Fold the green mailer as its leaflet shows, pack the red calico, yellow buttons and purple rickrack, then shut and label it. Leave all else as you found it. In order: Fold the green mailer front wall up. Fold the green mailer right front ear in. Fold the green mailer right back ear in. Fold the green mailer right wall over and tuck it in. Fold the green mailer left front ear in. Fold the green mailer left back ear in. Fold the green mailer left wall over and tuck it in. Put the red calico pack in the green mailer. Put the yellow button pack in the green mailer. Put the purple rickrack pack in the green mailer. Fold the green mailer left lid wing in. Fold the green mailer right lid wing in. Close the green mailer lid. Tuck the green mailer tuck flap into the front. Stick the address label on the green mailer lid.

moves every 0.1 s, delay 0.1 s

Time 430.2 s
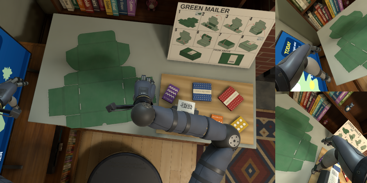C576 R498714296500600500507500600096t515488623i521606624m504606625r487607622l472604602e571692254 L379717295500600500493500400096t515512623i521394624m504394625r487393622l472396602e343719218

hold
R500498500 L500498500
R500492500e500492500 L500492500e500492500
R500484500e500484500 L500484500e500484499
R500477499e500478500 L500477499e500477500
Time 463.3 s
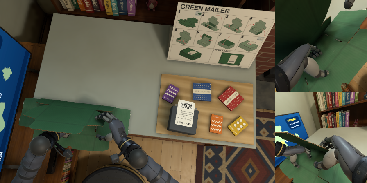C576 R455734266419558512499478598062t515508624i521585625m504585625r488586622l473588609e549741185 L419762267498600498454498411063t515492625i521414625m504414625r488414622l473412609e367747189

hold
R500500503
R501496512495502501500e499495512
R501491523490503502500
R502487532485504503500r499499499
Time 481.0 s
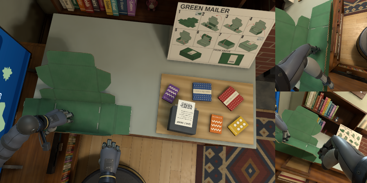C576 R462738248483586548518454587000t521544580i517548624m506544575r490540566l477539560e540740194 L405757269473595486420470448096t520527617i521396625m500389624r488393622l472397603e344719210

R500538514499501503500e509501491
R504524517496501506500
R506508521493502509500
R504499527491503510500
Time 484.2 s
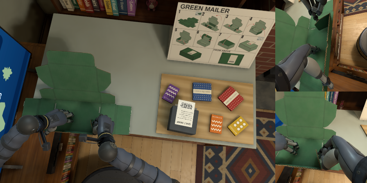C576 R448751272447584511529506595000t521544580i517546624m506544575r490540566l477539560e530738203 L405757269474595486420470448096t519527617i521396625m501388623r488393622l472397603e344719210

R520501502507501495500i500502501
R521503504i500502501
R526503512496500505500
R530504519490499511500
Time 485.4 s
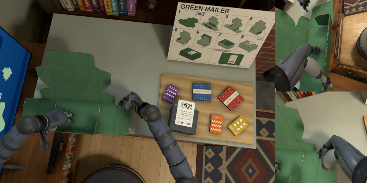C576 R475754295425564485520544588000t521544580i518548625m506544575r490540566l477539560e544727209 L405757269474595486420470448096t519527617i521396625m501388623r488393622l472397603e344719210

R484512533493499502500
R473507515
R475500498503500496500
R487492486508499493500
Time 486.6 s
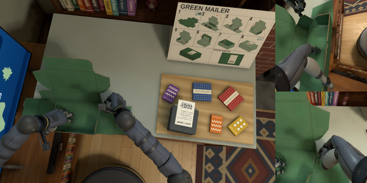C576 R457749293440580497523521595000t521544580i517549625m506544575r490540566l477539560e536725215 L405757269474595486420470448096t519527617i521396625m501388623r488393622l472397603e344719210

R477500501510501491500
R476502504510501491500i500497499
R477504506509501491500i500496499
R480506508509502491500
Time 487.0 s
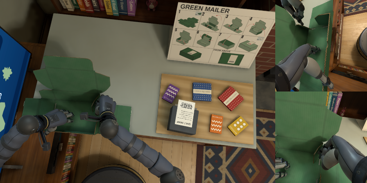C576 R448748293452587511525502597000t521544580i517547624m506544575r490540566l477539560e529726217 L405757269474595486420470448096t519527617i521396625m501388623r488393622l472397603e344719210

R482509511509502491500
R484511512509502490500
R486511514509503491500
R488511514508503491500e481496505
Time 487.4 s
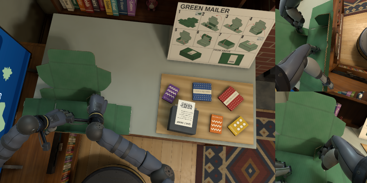C576 R441751297464590524527486595000t521544580i518546624m506544575r490540566l477539560e520726219 L405757269474595486420470448096t519527617i521396625m501388623r488393622l472397603e344719210

R492509511505502494500i499501500
R497505507502501497500
Ri499503501
hold
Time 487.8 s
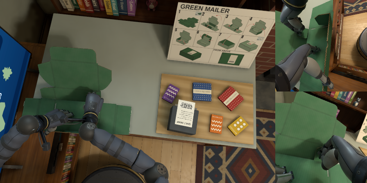C576 R438753300472591531528477593000t521544580i518545623m506544575r490540566l477539560e514725220 L405757269474596486420470448096t519527617i521396625m501388623r488393622l472397603e344719210

hold
hold
hold
R501504502
Ri500499500
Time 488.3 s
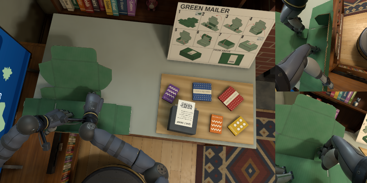C576 R438753300472591531528477593000t521544580i517548624m506544575r490540566l477539560e514725220 L405757269474596486420470448096t519527617i521396625m501388623r488393622l472397603e344719210

hold
Ri499500500
hold
Ri499502500
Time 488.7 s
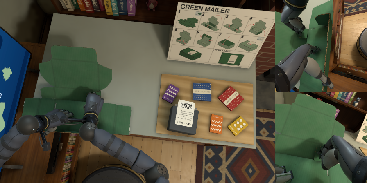C576 R439754300472591531528477593000t521544580i517547624m506544575r490540566l477539560e514725220 L405757269474596486420470448096t519527617i521396625m501388623r488393622l472397603e344719210

R501501502499500501500
R505498497497499504500
R509495493494498507500
R512494492492497509500i499503501
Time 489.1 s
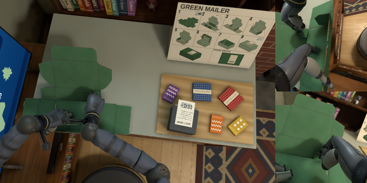C576 R439753299469591529528479594000t521544580i518546624m506544575r490540566l477539560e516725220 L405757269474596486420471448096t519527617i521396625m501388623r488393622l472397603e344719210

R514494492491497509500
R516495493490498509500
R518496494490498509500
R520498497489498509500i500501500
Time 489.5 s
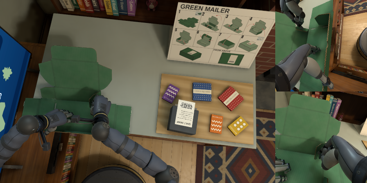C576 R445749294455588515527497596000t521544580i517547624m506544575r490540566l477539560e524726218 L405757269474596486420471448096t519527617i521396625m501388623r488393622l472397603e344719210

R521500500489498509500e522497496
R522502502490499509500e520496496
R525502502490499508500i500502501e520497495
R531496495492499506500i500502501e526498490
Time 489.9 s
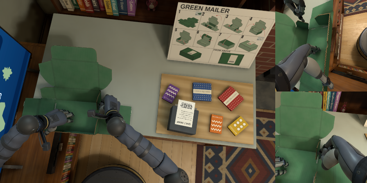C576 R453748292445584503524512596000t521544580i518546624m506544575r490540566l477539560e533726215 L405757269474596486420470448096t519527617i521396625m501388623r488393622l472397603e344719210

R535490485e533499486
R528491477504500497500e531501482
R518496473510500492500
R509499473513500489500
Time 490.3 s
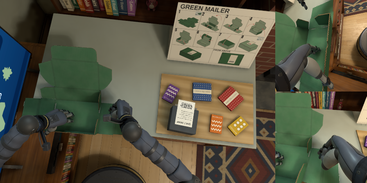C576 R467745284444583502523514596000t521544580i518548625m506544575r490540566l477539560e545725210 L405757269474595486420470448096t519527617i521396625m501388623r488393622l472397603e344719210

R504501474514500488500
R502502476514500488500
R503502476514500488500
R503502476514500488500
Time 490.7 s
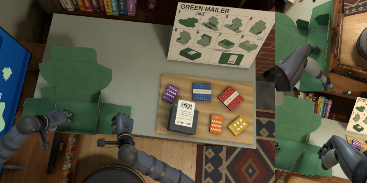C576 R469744273458589520524489596000t521544580i518548625m506544575r490540566l477539560e551728202 L405757269474596486420471448096t519527617i521396625m501388623r488393622l472397603e344719210

R503502475514500488500e506506487
R503502476514500488500
R504503476514500488500
R503503476514500488500
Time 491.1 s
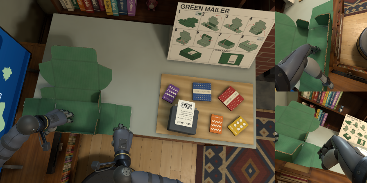C576 R471744262474588540520465591000t521544580i518548625m506544575r490540566l477539560e553731196 L405757269474596486420471448096t519527617i521396625m501388623r488393622l472397603e344719210

R503503476514500488500
R503503476514500488500e502507486
R504503477514500489500e502506486
R503503480513500490500e502505487
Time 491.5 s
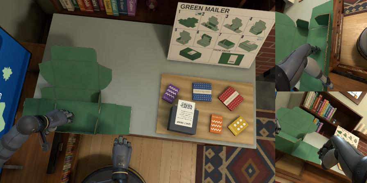C576 R473744251489581558512443581000t521544580i518548625m506544575r490540566l477539560e554735189 L405757269474596486420471448096t519527617i521396625m501388623r488393622l472397603e344719210

R502503484510500492500e500504490
R501502493
R500502500501500499500
hold
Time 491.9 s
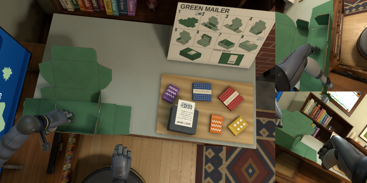C576 R475744245497574567506433574000t521544580i518548625m506544575r490540566l477539560e555737185 L405757269474596486420471448096t519527617i521396625m501388623r488393622l472397603e344719210

R500501503
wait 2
R500500503
hold
R500500503
hold
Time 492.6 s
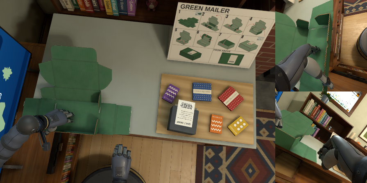C576 R474744245497574567506433574000t521544580i518548625m506544575r490540566l477539560e555737185 L405757269474596486420471448096t519527617i521396625m501388623r488393622l472397603e344719210

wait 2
Rt500500503i499504501m500500501
Rt499497520i498519504m499501513r500499506l500500501
Rt496478540i500534504m498512534r499503528l501497516
Rt495455540i501551499m498542547r498531552l499513540
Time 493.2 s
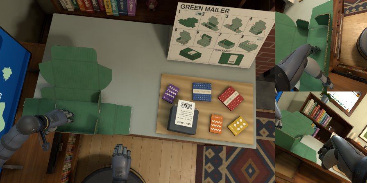C576 R474744245497574567506433574000t521544585i517552626m506544577r490540567l477539560e555737185 L405757269474596486420471448096t519527617i521396625m501388623r488393622l472397603e344719210

Rt495451525i504542496m499554537r498559549l495547546
Rt497462506i504528495m500546517r499558528l492566527
Rt499481498i503513497m500527503r499539505l497550506
Ri502506498m500513499r500518498l499526493
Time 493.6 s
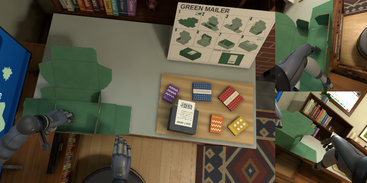C576 R474744245497574567506433574086t515496625i519600626m504593626r488589624l473577610e555737185 L405757269474596486420471448096t519527617i521396625m501388623r488393622l472397603e344719210

Rl501509495
R500502503r500504499
R495513501503502499500m500501500
R489528499507503498500l499500500
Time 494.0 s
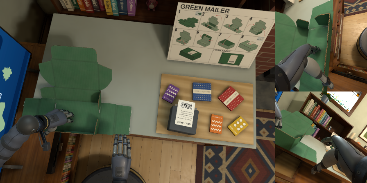C576 R474744245497574567506433574096t515488623i521606624m504606625r488607622l472604602e555737185 L405757269474596486420471448096t519527617i521396625m501388623r488393622l472397603e344719210

R483542497511504496500l500499501e476518490
R479550495513505496500e469520491
R477554495514505496500l501500500e463521491
R479556496513504496500l500501500e461519492
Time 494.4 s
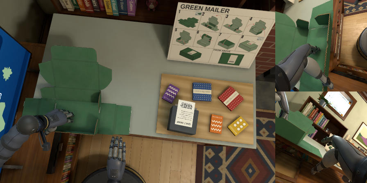C576 R468759244504563578507422563096t515488623i521606624m504606625r488607622l472604603e545744182 L405757269474596486420470448096t519527617i521396625m501388623r488393622l472397603e344719210

R486552504508503497500e467513496
R495546514503502499500e476507500
R500531522
R502514525499500500500
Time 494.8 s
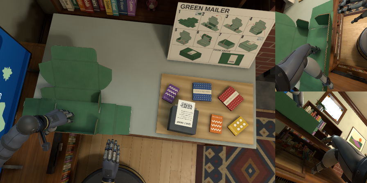C576 R462780245510551585507414551096t515488623i521606624m504606625r488607622l472604602e531750180 L405757269474596486420471448096t519527617i521396625m501388623r488393622l472397603e344719210

R503498520
R504489510498499500500
R505486504
R506485504498500500500
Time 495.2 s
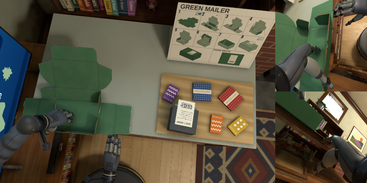C576 R463781251510552585506414551096t515488623i521606624m504606625r488607622l472604602e531749182 L405757269474596486420471448096t519527617i521396625m501388623r488393622l472397603e344719210

R507485505497499500500
R510485506495498500500
R514482506493498501500m500502500e525489505
R518478505491497502500i499503499e530486505
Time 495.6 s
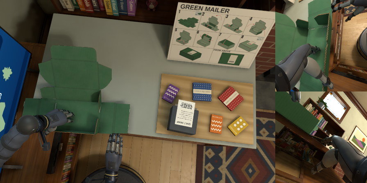C576 R466774252509555583505417555096t515488623i521604625m504605625r488607622l472604602e537747183 L405758269474596486420471448096t519527617i521396625m500387623r488393622l472397603e344719210

R519476504490495502500e534482503
R518475502490493502500i500504499m499502500e535480502
R512477502491491503500e531480502
R506481502492490503500e526481504
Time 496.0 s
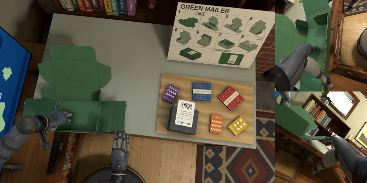C576 R474764253502566575503425566096t515488623i520605624m504606626r488607622l472604602e551739184 L406758269474596486420471447096t519526617i521396625m500385622r488393622l472397603e344719210

R502483503492490503500i500503499m500499500
R500483503492490503500
R497484504492490502500
R495485505492490501500i501502499
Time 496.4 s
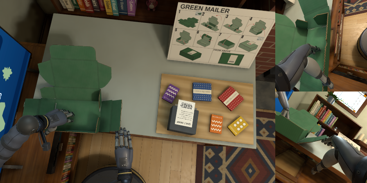C576 R475756252488574566496434575096t515488623i520606624m504607626r488607622l472604602e561731186 L406758269474596486420471447096t519526617i521396625m500385622r488393622l472397603e344719210

R494486506492490500500
R493486506492489500500
R494487505493490500500i501502499
R495488505493491501500i501501499e508480513
